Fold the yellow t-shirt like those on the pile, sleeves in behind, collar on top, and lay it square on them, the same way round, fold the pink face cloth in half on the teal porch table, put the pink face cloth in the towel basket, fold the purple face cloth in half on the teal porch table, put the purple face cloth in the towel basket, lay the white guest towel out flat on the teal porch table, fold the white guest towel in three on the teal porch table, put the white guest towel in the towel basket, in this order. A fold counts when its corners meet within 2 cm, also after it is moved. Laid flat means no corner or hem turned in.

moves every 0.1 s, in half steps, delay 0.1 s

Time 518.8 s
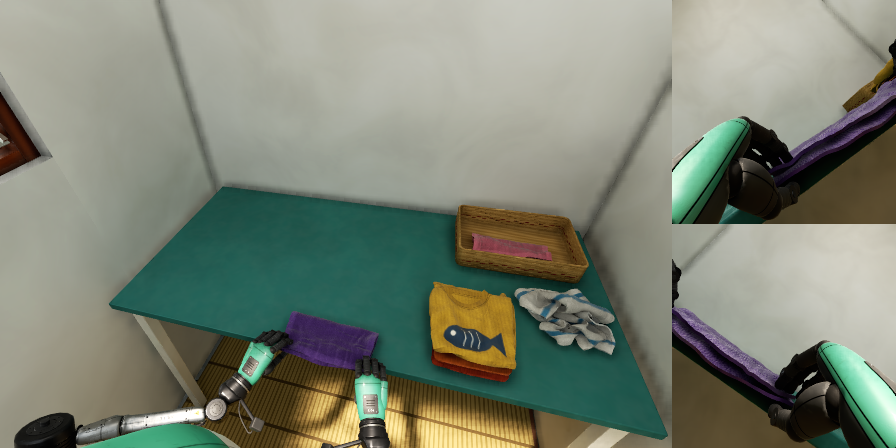C538 R515710360500554584500416554018t516533623i521564625m504567625r487563622l472566609e568709239 L463710377549553569469585457023t515472624i521434626m504434625r488433622l472431609e351688311

Ri500503501m499499500
Li500500499
R500500500t500501500i501500500m499497500r500499500l500499500 L500500498t500498500i500502499m500502500r500502500l500501500
R498498498t500501500i501498500m500497500 L500498496
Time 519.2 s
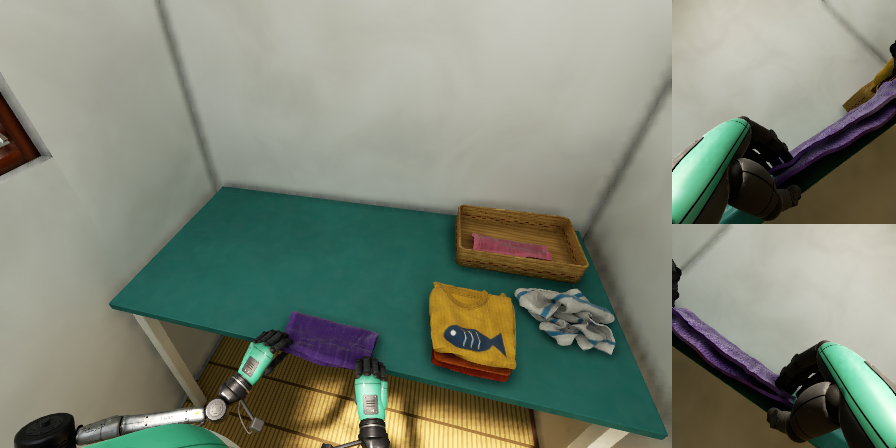C538 R515710360500554584500416554024t515528625i521567626m503567626r487567622l472568609e568709239 L463710377549553569469585457024t515473624i521434625m504434625r488433622l472431609e351688311

R498498496t500503499i500498499m500498499r500496500l500496500 L500496496t500499500i500501500m500501500r500503500l500503500
R498498496t500502500i500496500m501496499r500498500l500498500 L498496496t501494498i500502499m500502499r500505500l500506500
R498496496t500502499i499498499m501498499r500496500l500496500 L498496496t500499500i500500501m500501500r500502500l500501500
R498494496t501508498i500495499m500497499r500495500l500495500 L498496496t500497500i500503500m500504500r500502500l500502500
